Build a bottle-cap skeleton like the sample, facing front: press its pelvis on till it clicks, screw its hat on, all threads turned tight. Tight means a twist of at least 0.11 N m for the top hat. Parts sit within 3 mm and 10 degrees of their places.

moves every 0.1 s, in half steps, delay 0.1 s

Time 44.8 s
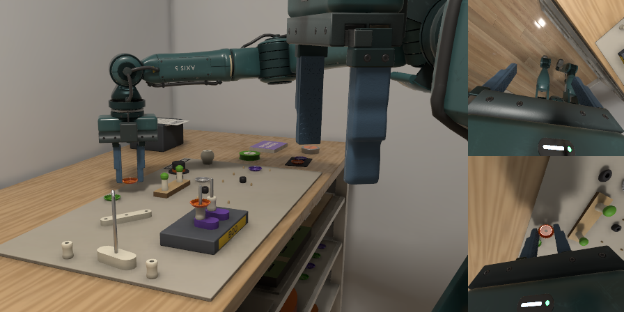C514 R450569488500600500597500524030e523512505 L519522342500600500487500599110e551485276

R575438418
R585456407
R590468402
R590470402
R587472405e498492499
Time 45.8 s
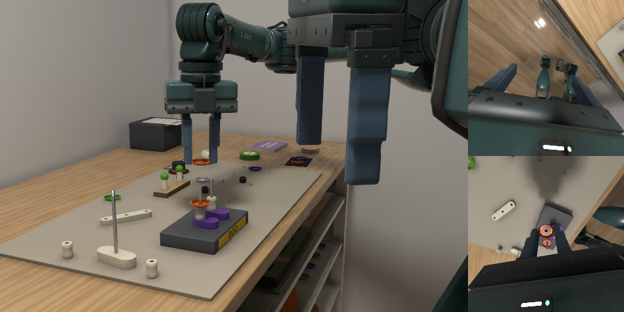C514 R489550446500600501597500524030e526507510 L519522342500600500487500599110e551485276

R516500482
R507500490
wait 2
R500500500
hold
R500502500
R502512492
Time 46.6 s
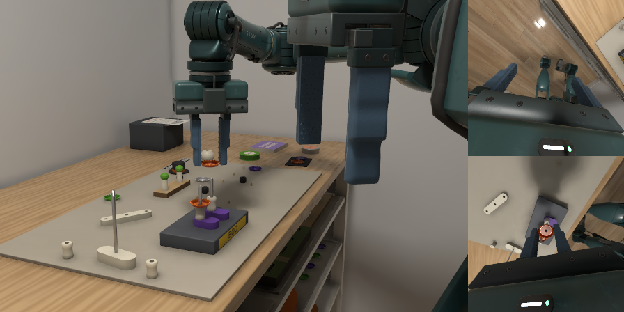C514 R491550443500600500597500524030e525507509 L519522342500600500487500599110e551485276

R504520487
R503522489
R501520496
R502518501
R500518500
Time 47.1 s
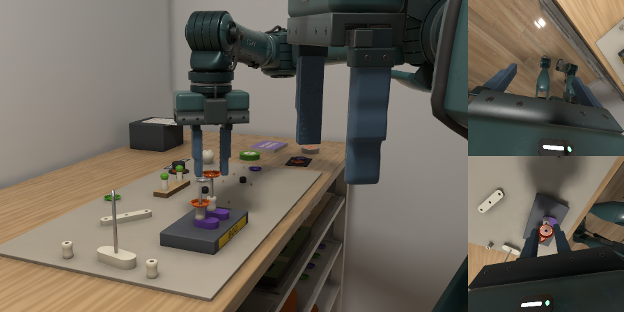C514 R492555441500600500597500524030e525510508 L519522342500600500487500599110e551485276

R500526500
R500534500
R500530500
R500522500
R500512500
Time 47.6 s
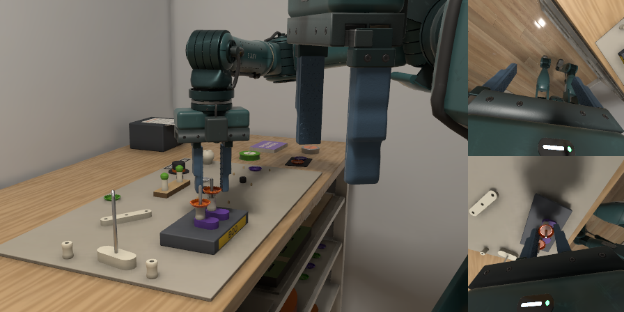C514 R492562441500600500597500524030e526512508 L519522342500600500487500599110e551485276

hold
hold
R500500500500500500510
R500500500500500500507
hold
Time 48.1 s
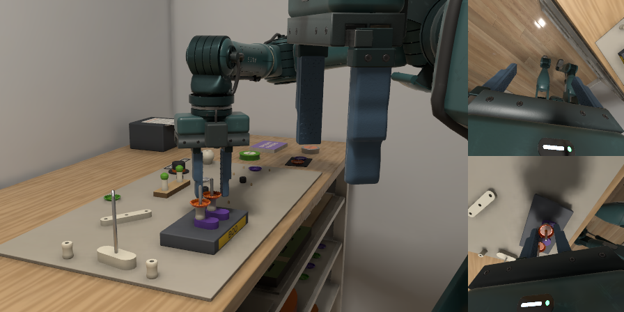C514 R492563441500600500597500524035e526512508 L519522342500600500487500599110e551485276

hold
R500486500
R500462500
R487446494500498500492
R466442481500494500500
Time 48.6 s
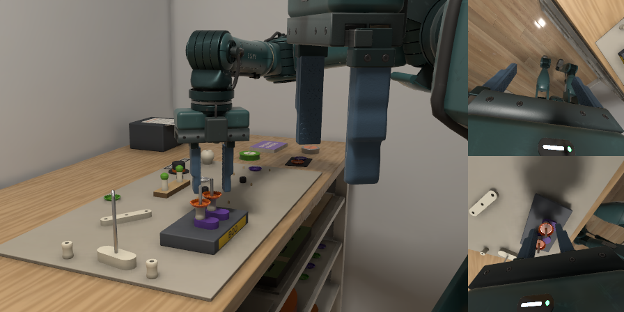C514 R492559441500600500597500524037e525511508 L519522342500600500487500599110e551485276

R436458464500488500500
R409484449500482500500
R396512443500480500500
R394532443500480500500
R395542445500482500500
